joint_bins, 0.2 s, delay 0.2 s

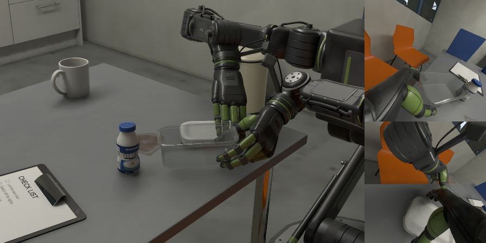R joints 100 81 -84 136 95 -63 13, 349 -216 28, 0 1 -100, 71 70 1, 96, tips 15 -18 119, 21 111 121, 4 112 122, -13 113 119, -28 108 100. L joints 96 -2 -97 106 -150 98 -7, 485 -149 53, 59 -62 -52, -72 -69 0, 68, tips 14 -3 125, 23 -87 125, 5 -86 125, -10 -43 56, -22 -42 51. Torso joints 127. Camera 1236 392 562, -68 -59 -44, -66 75 2

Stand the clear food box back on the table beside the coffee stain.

153 115 126 111 146 113 128 255 128 128 128 128 128 128 128 128 128 128 128 128 128 128 128 128 128 128 128 128 128 128 141 128 128 128 128 128 128 128 128 128 128 128 128 128 128 128 128
